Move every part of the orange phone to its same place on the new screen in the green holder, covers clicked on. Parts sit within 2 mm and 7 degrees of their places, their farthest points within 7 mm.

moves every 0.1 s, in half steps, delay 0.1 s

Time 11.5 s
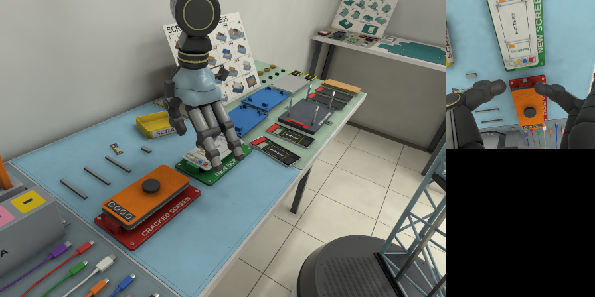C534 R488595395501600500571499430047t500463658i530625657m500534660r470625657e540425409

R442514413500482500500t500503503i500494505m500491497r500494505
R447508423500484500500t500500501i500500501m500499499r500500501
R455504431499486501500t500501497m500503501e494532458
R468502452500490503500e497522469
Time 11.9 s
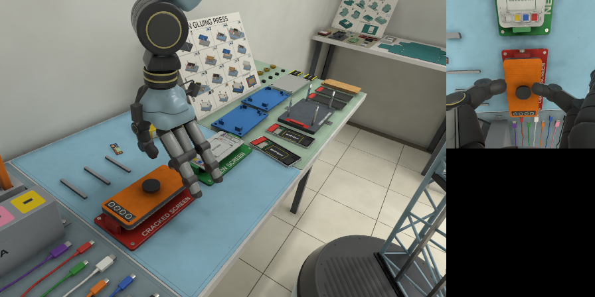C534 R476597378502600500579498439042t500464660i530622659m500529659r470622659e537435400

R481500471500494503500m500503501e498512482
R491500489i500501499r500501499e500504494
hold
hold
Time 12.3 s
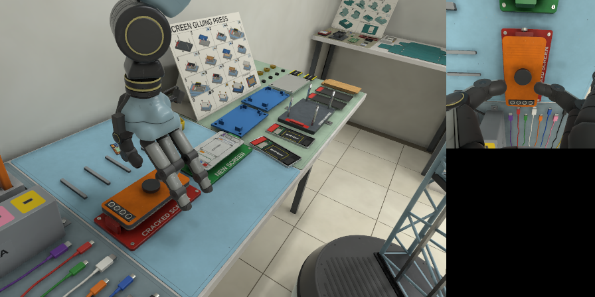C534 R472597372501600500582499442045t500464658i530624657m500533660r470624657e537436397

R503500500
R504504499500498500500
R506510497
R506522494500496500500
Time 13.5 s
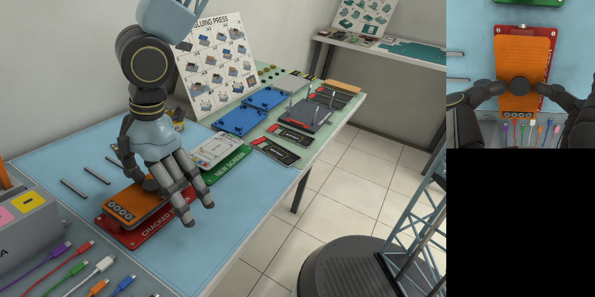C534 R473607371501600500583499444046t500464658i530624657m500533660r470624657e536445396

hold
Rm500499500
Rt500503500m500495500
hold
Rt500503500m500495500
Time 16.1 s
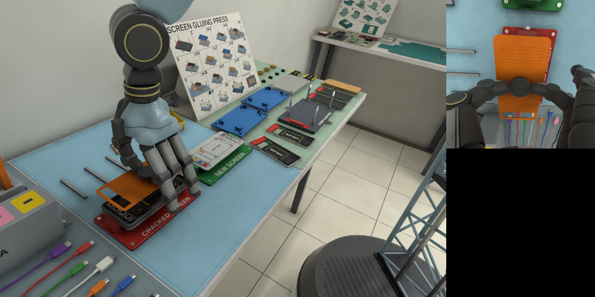C534 R469599374501600499583499444033t500470657i530597675m500526659r470597675e536441402

R426498556499500496500
R420500559497500497500
R423504559497500497500
R430508555
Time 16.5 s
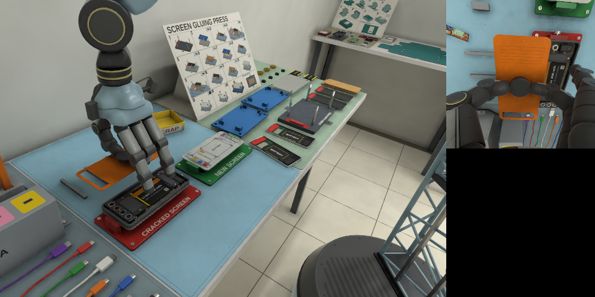C534 R454598386504600497583495444033t500470657i530595676m500526659r470595676e534455410

R434514550499500499500
R443520542
R455526532
R465528525499502501500
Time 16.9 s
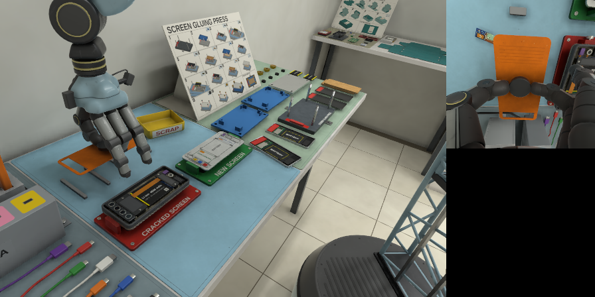C534 R441602396506600496583492445033t500470657i530595676m500526659r470595676e535475412

R473528519
R485526513500500500500
R490524504
R493522502
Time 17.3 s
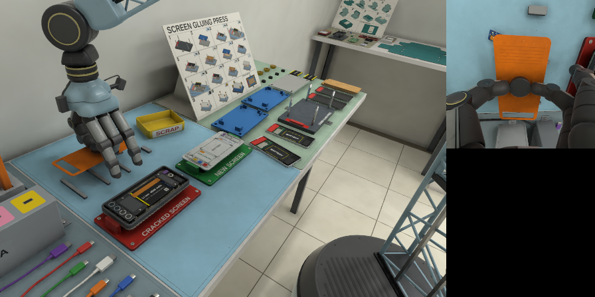C534 R437607399507600495583491444033t500470657i530595676m500526659r470595676e538493408

R497522500e531592471
R500514500e521564478
R500504500e510526493
hold
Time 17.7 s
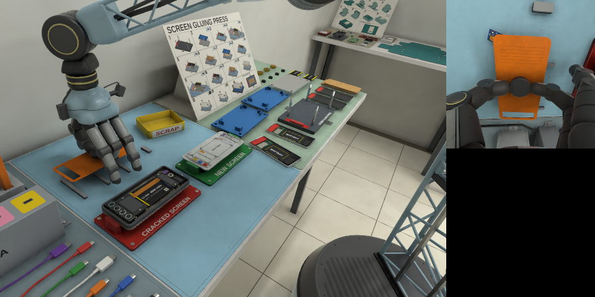C534 R436611399507600495583492444033t500470657i530595676m500526659r470595676e542506404

hold
hold
hold
Re508524491
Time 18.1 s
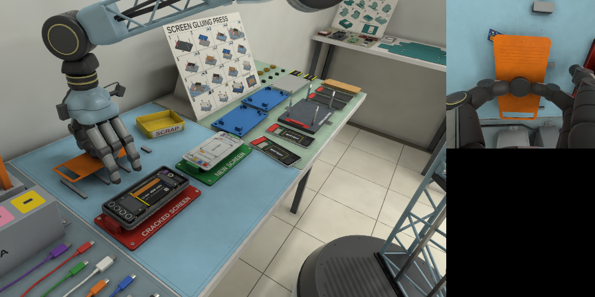C534 R436611399506600495583492444033t500470657i530595676m500526659r470595676e542506404

Re513542487
Re510538490
Re503518497
R499498501e499508499
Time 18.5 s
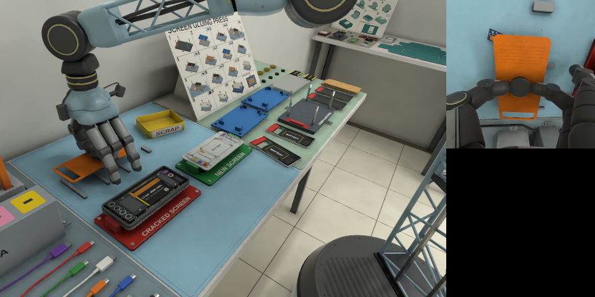C534 R436611399507600495583492444033t500470657i530595676m500526659r470595676e544513402

R499500501e496504499
Re497502500
hold
hold
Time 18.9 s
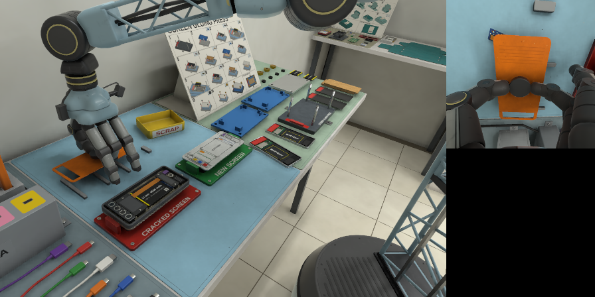C534 R436611400507600496583492444033t500470657i530595676m500526659r470595676e544513402

hold
R499502501
R497504503
R499506501
R501508501e483464514
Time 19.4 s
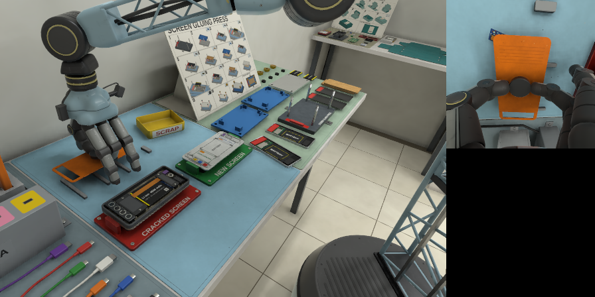C534 R436611400507600496583492444033t500470657i530595676m500526659r470595676e542509404

hold
R500500500
hold
hold
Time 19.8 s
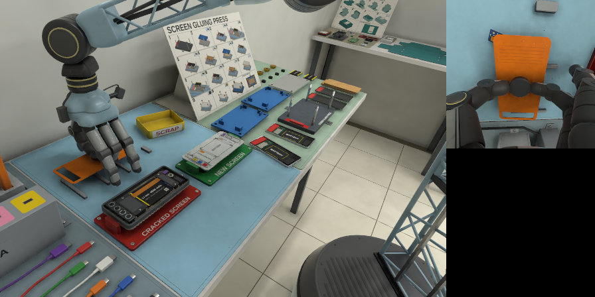C534 R436612400507600496583492444033t500470657i530595676m500526659r470595676e541506405

R500504500
R500512500e500512500
R500520500e500520500
R500516500e497518500
hold
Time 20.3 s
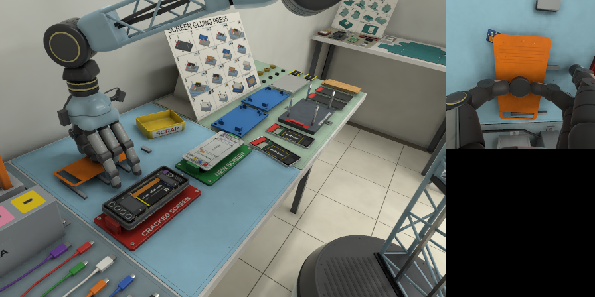C534 R436615400507600495583492444033t500470657i530595676m500526659r470595676e541509405

hold
hold
hold
Rt500503499m500494498e494490506
Rt500501500m500499500e490480507
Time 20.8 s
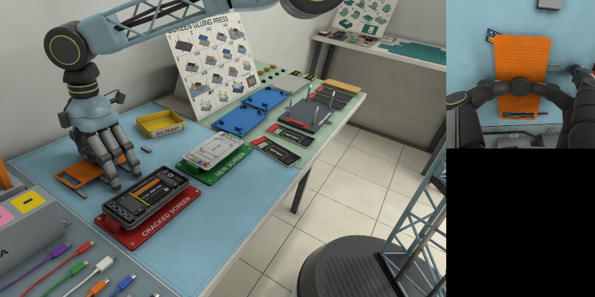C534 R436616400507600496583492444033t500470657i530595676m500526659r470595676e541508405

Rt500499500m500501500
hold
Rt500499500
Rt500498500m500501500
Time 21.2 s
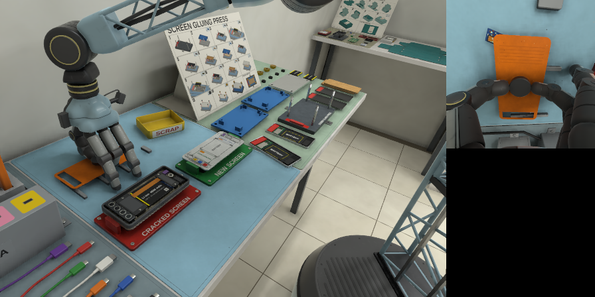C534 R436615400507600496583492444036t500468657i530595676m500528660r470595676e540507406

Rt500497500m500502500
Rt500497500m500502499
Rt500497500
R500492500t500499500
